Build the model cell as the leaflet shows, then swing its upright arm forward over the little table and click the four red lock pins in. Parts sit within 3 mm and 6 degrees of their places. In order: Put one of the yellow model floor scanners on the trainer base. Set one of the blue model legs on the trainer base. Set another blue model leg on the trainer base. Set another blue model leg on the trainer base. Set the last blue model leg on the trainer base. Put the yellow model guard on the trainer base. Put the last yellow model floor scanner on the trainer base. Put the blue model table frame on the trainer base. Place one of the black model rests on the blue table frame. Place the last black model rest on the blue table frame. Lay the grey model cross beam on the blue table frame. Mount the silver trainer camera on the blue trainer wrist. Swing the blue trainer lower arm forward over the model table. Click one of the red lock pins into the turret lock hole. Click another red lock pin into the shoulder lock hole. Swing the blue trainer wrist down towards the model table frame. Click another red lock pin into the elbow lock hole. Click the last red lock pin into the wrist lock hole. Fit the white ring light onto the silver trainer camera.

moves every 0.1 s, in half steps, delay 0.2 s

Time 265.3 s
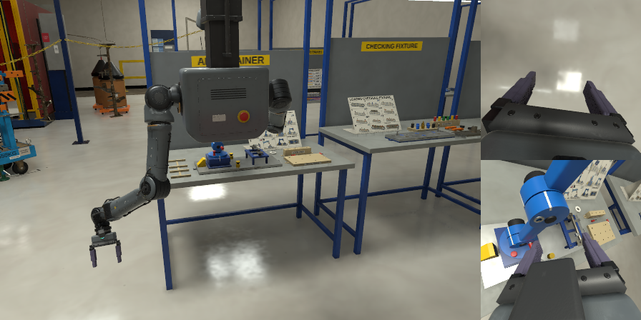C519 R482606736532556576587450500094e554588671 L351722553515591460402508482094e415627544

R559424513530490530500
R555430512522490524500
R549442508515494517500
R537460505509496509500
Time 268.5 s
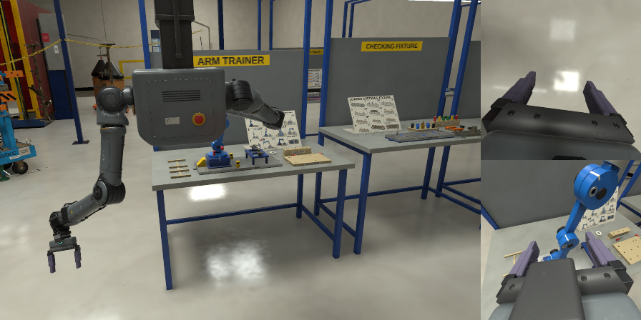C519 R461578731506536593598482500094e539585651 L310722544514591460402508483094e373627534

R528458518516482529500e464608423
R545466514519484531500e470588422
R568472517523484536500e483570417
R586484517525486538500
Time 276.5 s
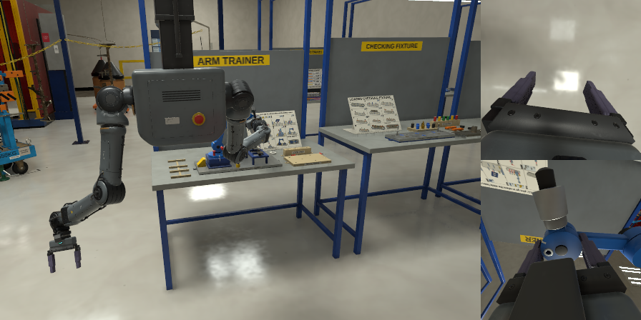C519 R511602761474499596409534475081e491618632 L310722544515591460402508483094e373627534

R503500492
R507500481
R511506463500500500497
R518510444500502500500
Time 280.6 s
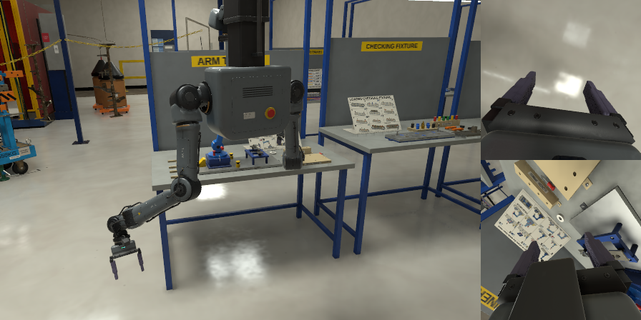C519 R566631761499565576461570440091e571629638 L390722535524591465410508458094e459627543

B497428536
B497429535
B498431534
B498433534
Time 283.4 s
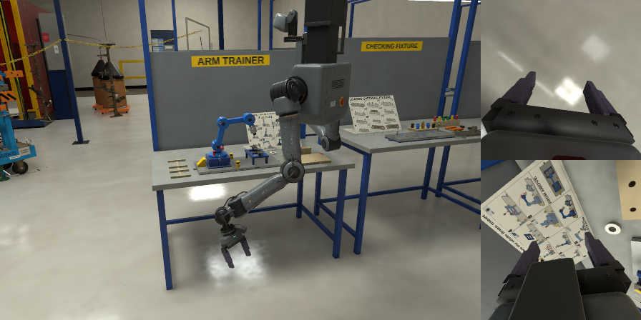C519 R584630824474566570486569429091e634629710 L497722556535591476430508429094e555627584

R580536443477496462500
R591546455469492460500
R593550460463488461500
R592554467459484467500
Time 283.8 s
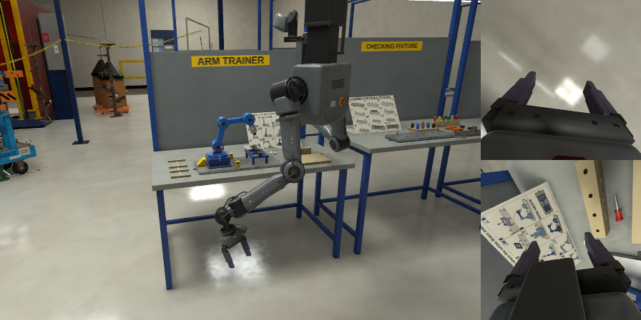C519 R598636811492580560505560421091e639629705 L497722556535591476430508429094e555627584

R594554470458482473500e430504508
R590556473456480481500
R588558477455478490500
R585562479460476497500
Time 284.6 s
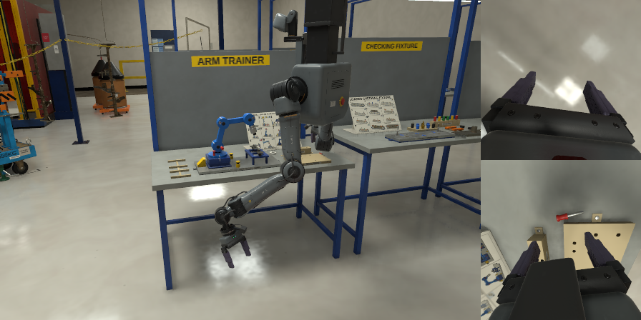C519 R634659801504599510541507409091e619629711 L497722556535591476430508429094e555627584

R518530497496496502500
R506516498
hold
hold
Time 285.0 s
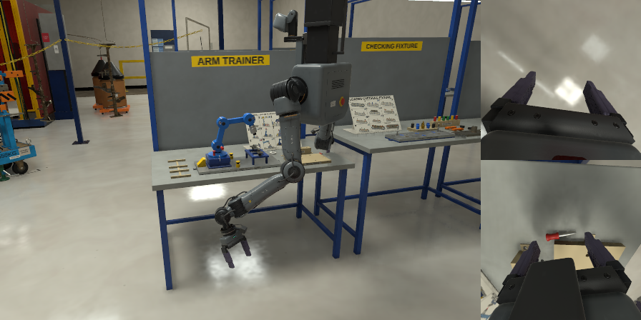C519 R643669800500600500548500412091e621629715 L497722556535591476430508429094e555627584

hold
hold
R500508500500502500500
R500516500500504500500
R500526500500504500500
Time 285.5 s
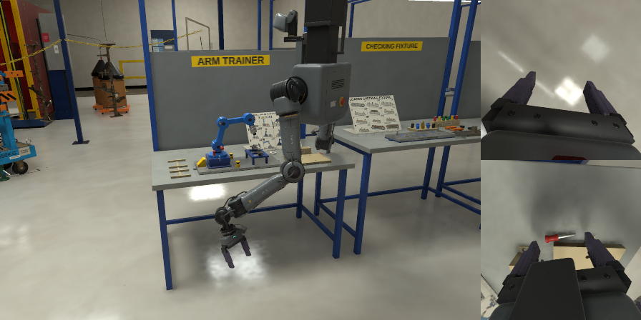C519 R643670800500600500547500412091e621629714 L497722556535591476430508429094e555627584

R500534500500504500500
R500530500
R500520500
R498510500500500500500
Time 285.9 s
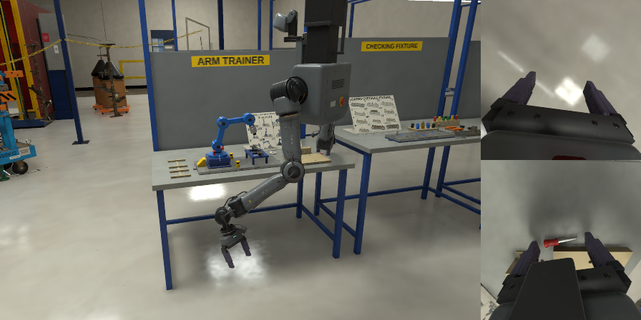C519 R643676800500600500545500410091e623629713 L497722556535591476430508429094e555627584

R498508500500500500460
R498506500502500500460
R500506500502500502460
hold
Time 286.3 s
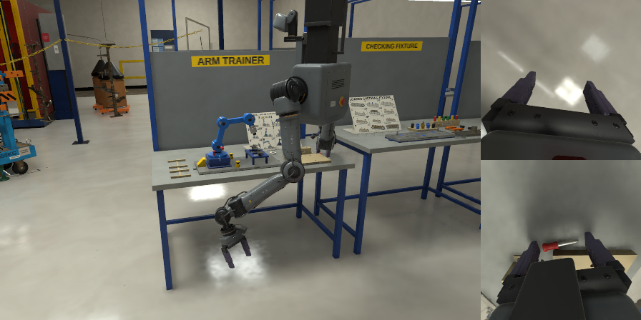C519 R643677800501600499544499410091e624629713 L497722556535591476430508429094e555627584

R495504508506500502460
R496502504504500500460
R500502500502500500490
R502502498500500500490
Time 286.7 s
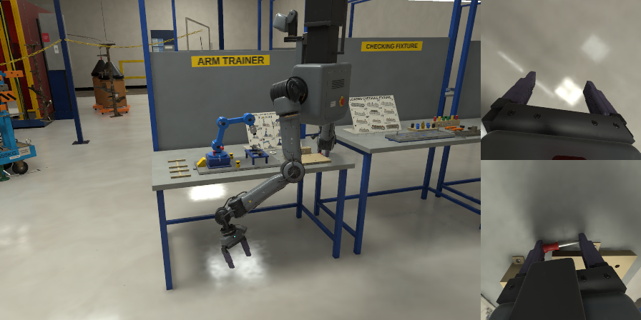C519 R643678800500600499544499410068e624629713 L497722556535591476430508429094e555627584

R500502498500500500490
hold
hold
hold
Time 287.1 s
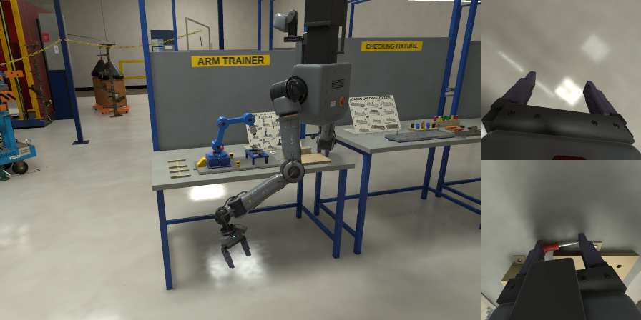C519 R643678800500600500544500410068e624629713 L497722556535591476430508429094e555627584

hold
R500492500
R502482500
R504470500
R508464499500498500500
R524478498500496500500
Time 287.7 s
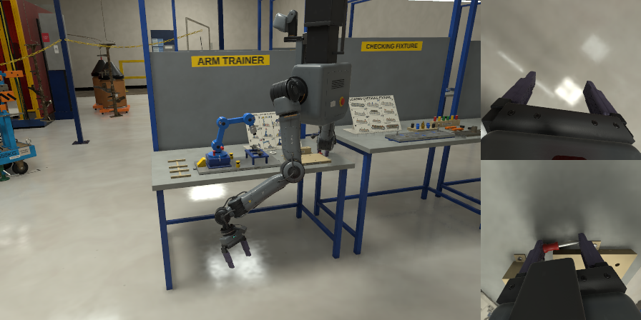C519 R643675800500600500544500410068e623629713 L497722555535591476430508429094e555627584

R540498499500494500500
R532512497
R512516499
R500512500
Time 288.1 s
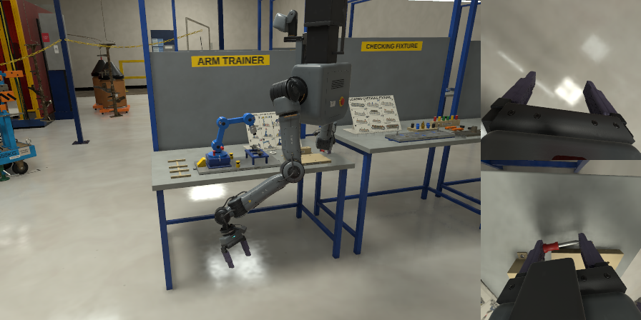C519 R649672799500600500547500412068e623629715 L497722556535591476430508429094e555627584

hold
hold
hold
R502508500
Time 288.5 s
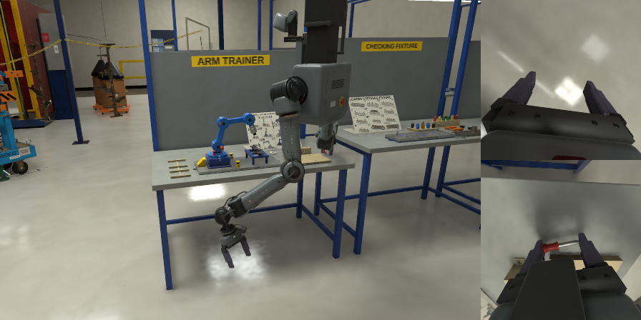C519 R649674799500600500547500412068e624629715 L497722556535591476430508429094e555627584

R502514500
R500516500
R500514500
R500510500
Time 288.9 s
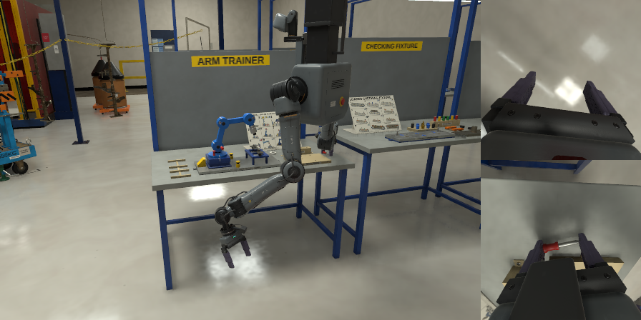C519 R650676799500600500547500412068e625629714 L497722556535591476430508429094e555627584

hold
hold
hold
R500500500500500500517
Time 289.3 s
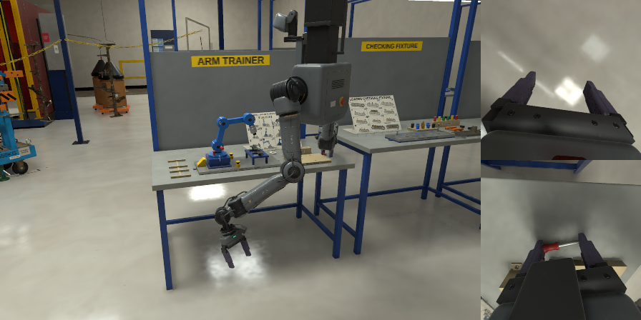C519 R650678799500600500547500412068e625629714 L497722556535591476430508429094e555627584

hold
hold
hold
hold
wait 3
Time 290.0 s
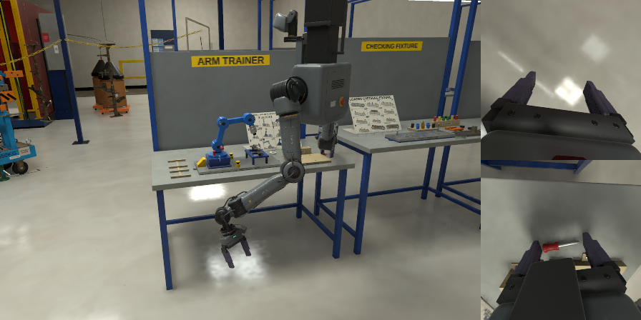C519 R650678799500600500547500412085e625629714 L497722556535591476430508429094e555627584

R500492500
R500482500
R498468500500504500460
R498454502500512500460e483496515
R498458504500526500460
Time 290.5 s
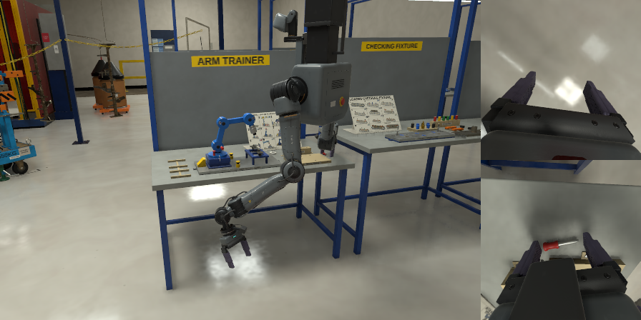C519 R650676799500600500547500412085e624629714 L497722556535591476430508429094e555627584

R498476506498542500500
R498490504498552498500
R498494504498556498471
R496496506500556498500
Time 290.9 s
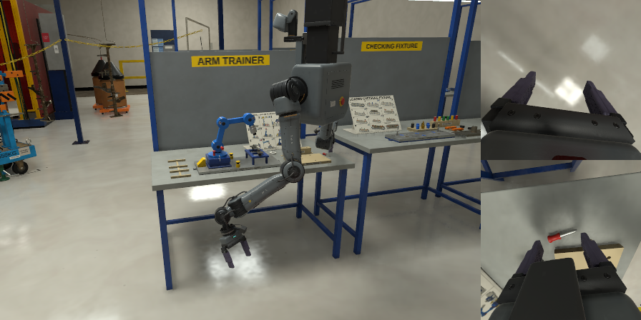C519 R649668800500600499524499403062e624628716 L497722556535591476430508429094e555627584

R496496506500556498500
R496498506500556500500
R496500506500556500500
R496500504500556498500
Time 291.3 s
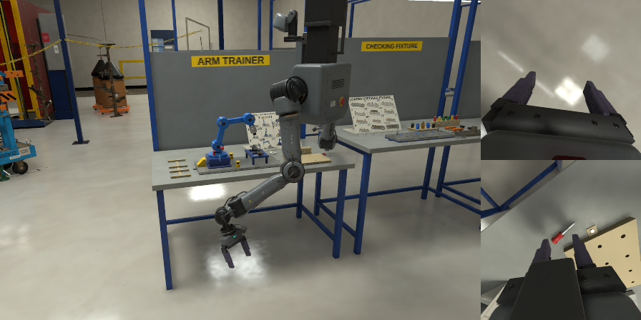C519 R648667802501600498481499402040e627628716 L497722556535591476430508429094e555627584

R496498504500556498500
R496500506500556498500
R495502508500556498500
R494502506500552498500
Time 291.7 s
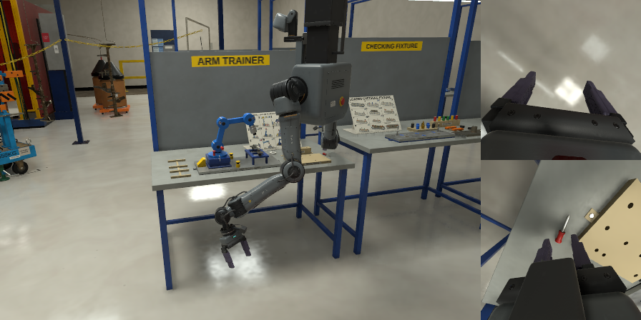C519 R647666803501600498442499419040e631628717 L497722556535591476430508429094e555627584

R496504506500548498500
R498510506500538498500
R498516504500522498500
R498514502500508500500
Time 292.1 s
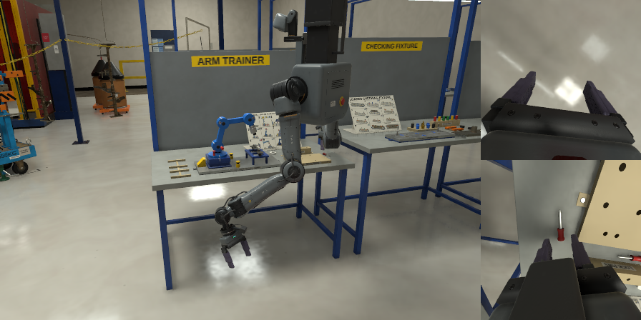C519 R647667804502600497415500447040e634628718 L497722556535591476430508429094e555627584

hold
hold
hold
hold
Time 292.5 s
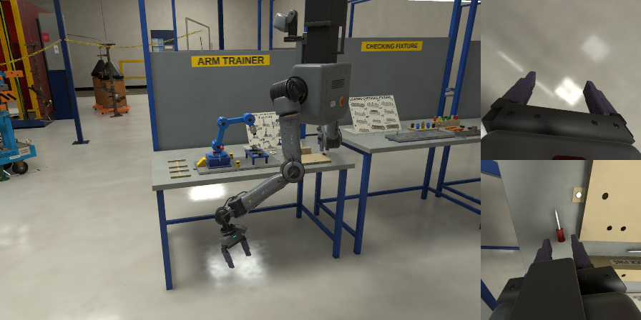C519 R646670805502600497412500453040e634628718 L497722556535591476430508429094e555627584

R500508498
R502516498
R502526498
R500532498
R500530498
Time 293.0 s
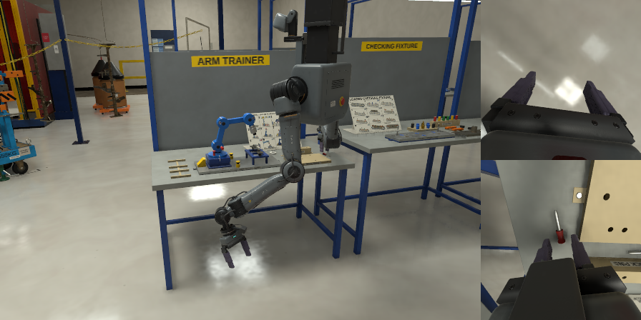C519 R647672804502600497412500452040e633628717 L497722556535591476430508429094e555627584

R500520498
R500510500
hold
hold
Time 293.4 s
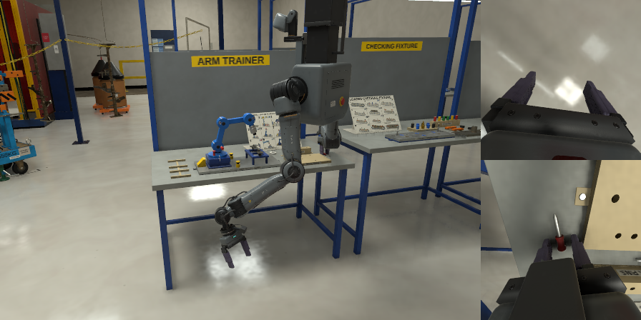C519 R647677804501600497412500452040e632628717 L497722556535591476430508429094e555627584

R500500500500502500460
hold
R500500500500500500500
hold
hold
